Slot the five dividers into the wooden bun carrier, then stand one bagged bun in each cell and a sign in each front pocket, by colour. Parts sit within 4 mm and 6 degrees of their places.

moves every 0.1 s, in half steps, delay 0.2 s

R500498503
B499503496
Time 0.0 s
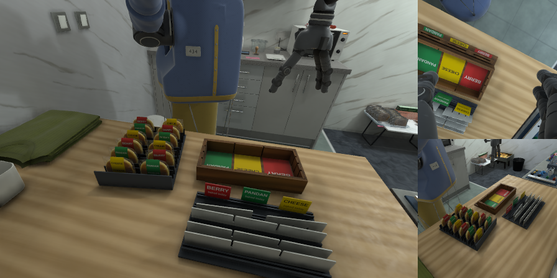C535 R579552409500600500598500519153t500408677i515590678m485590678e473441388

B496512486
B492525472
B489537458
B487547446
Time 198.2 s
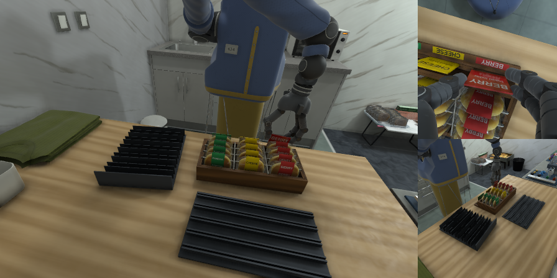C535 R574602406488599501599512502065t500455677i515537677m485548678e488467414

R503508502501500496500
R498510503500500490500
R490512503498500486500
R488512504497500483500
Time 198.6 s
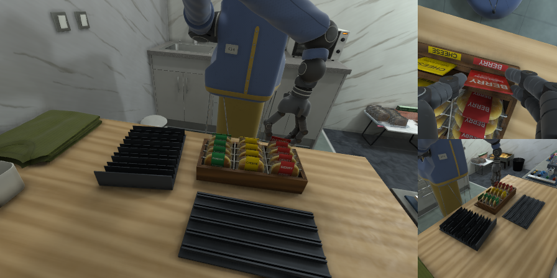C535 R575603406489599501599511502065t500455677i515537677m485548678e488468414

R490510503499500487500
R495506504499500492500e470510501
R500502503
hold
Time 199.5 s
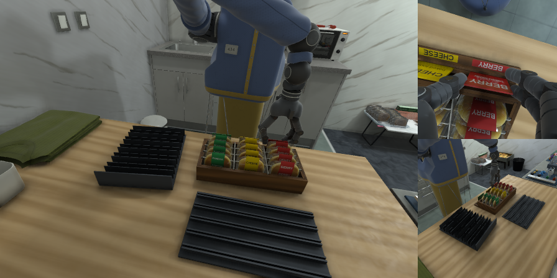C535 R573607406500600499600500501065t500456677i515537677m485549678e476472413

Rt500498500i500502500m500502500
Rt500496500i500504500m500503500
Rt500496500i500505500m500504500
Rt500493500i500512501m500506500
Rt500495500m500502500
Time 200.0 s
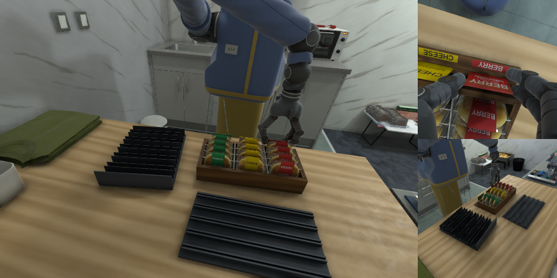C535 R573607406500600499600500501072t500452677i515540677m485552678e476472413

Rm500499500
Ri500504500m500497500
R502494501m500497500
R502476501
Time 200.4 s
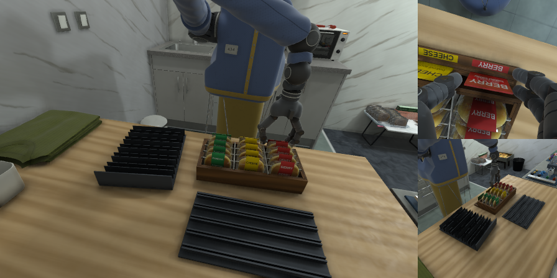C535 R573607406500600499600500502083t500447677i515550678m485554678e476472413

R502452501
R502422501
R500400500e484438530
R497390490e482430536
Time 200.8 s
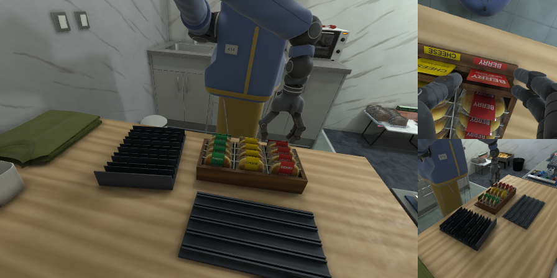C535 R573600406500600499600500501082t500447677i515551678m485552678e475470414

R493390475e479436537
R484402457e476448534
R477416442e479458529
R479440446e485472521
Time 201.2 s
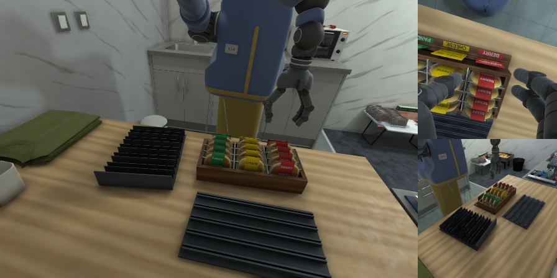C535 R571578403500600499600500502082t500447677i515551678m485552678e471456422

R484462460
R492482480
hold
hold
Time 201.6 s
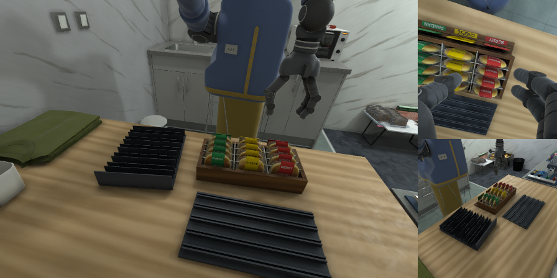C535 R567567392500600500600500502082t500447677i515551678m485552678e467449427

hold
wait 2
R503500502
hold
hold
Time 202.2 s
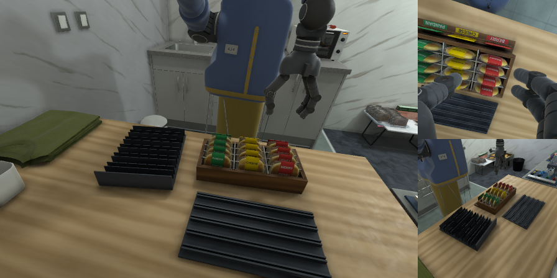C535 R567567392500600499600500502082t500447677i515551678m485552678e467449427

hold
hold
hold
hold
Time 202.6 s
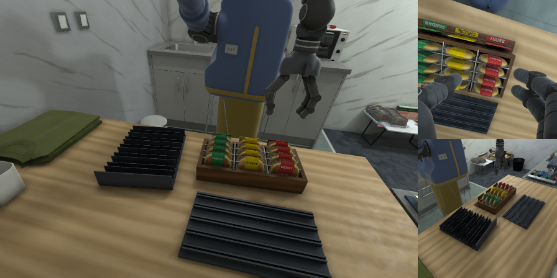C535 R567567392500600499600500502082t500447677i515551678m485552678e467449427

hold
hold
hold
hold
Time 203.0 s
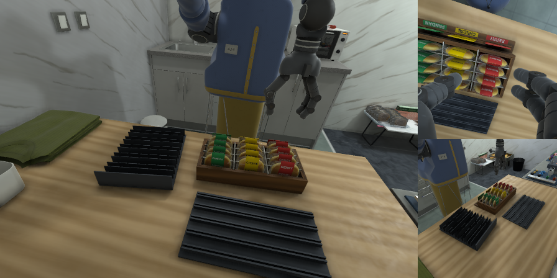C535 R567567392500600499600500502082t500447677i515551678m485552678e467449427

done
